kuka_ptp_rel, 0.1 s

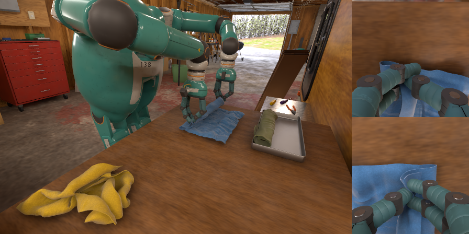R joints 83 42 -82 109 79 -79 -94, 378 -63 849, -1 0 -100, -100 1 1, 0, tips 0 -6 145, 12 4 146, -12 2 145. L joints 80 64 -83 114 -98 73 68, 402 201 857, 0 -1 -100, 100 -1 0, 0, tips 0 -2 143, 12 4 143, -12 -3 146. Torso joints 482. Base. Camera 653 -637 1138, -47 78 -41, 85 53 3

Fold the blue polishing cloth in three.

R: PTP_REL {A1 -0.48, A2 -0.34, A3 -0.28, A4 -1.14, A5 -0.31, A6 0.46, A7 -0.83}
L: PTP_REL {A1 -0.67, A2 -0.96, A3 -0.10, A4 -1.69, A5 -0.36, A6 -0.39, A7 -0.80}
